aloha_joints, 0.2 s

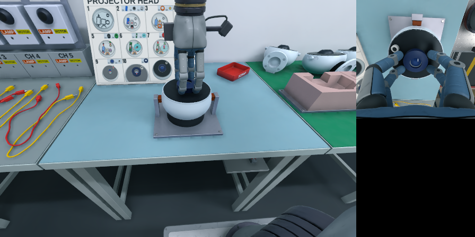R joints -21 -4 110 0 74 -162, 661 138 882, 0 0 -100, -100 -6 0, 50, tips 19 -33 147, 18 33 147, -18 33 146, -18 -33 146. Torso joints 95. Base. Head -4 43. Camera 317 184 1071, 73 -5 -68, -7 -100 0
[-0.371, -0.073, 1.928, -0.003, 1.284, -2.826, 0.40, 0.019, -0.033, 0.147, 0.018, 0.033, 0.147, -0.018, 0.033, 0.146, -0.018, -0.033, 0.146, 0.095, 0.000, 0.000, 0.000, -0.068, 0.752]

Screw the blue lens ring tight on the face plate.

[-0.371, -0.073, 1.928, -0.003, 1.284, -2.813, 0.36, 0.019, -0.030, 0.147, 0.018, 0.029, 0.147, -0.018, 0.030, 0.146, -0.018, -0.030, 0.146, 0.095, 0.000, 0.000, 0.000, -0.070, 0.752]
